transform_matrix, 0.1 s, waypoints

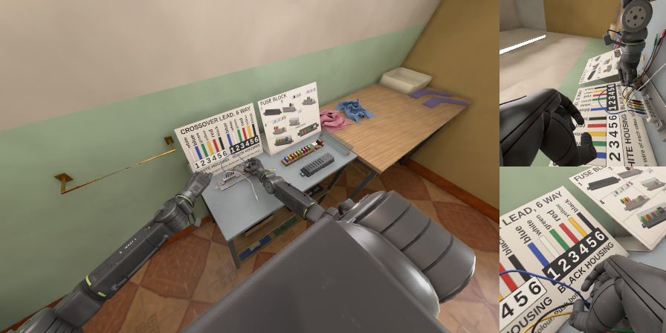R 582 -329 65, 77 58 -27, 60 -80 0, 6, tips 15 26 91, 15 53 92, 5 36 62, -8 34 55, -18 33 50. L 525 -107 172, 72 -29 -63, -9 86 -50, 6, tips 15 -26 90, 15 -53 92, 5 -37 62, -8 -34 56, -18 -33 49. Base. Head -34 50. Camera 117 -44 699, 53 -36 -77, -56 -83 0
right matrix: 0.218 0.604 0.766 0.582 0.166 -0.797 0.581 -0.329 0.962 0.001 -0.274 0.065; gripper: 0.006; thumb: 0.015 0.026 0.091; index: 0.015 0.053 0.092; middle: 0.005 0.036 0.062; ring: -0.008 0.034 0.055; little: -0.018 0.033 0.050
left matrix: -0.688 -0.090 0.721 0.525 -0.415 0.863 -0.288 -0.107 -0.596 -0.497 -0.631 0.172; gripper: 0.006; thumb: 0.015 -0.026 0.090; index: 0.015 -0.053 0.092; middle: 0.005 -0.037 0.062; ring: -0.008 -0.034 0.056; little: -0.018 -0.033 0.049
base: 0.000 0.000 0.000
head: -0.594 0.873

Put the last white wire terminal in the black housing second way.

right matrix: 0.225 0.675 0.702 0.557 0.213 -0.737 0.641 -0.348 0.951 0.006 -0.309 0.075; little: -0.017 0.033 0.049
left matrix: -0.686 -0.100 0.721 0.525 -0.423 0.861 -0.283 -0.107 -0.593 -0.499 -0.633 0.172; gripper: 0.007; thumb: 0.015 -0.026 0.091; middle: 0.005 -0.037 0.061; little: -0.018 -0.034 0.049
base: 0.000 0.000 -0.001
head: -0.592 0.873
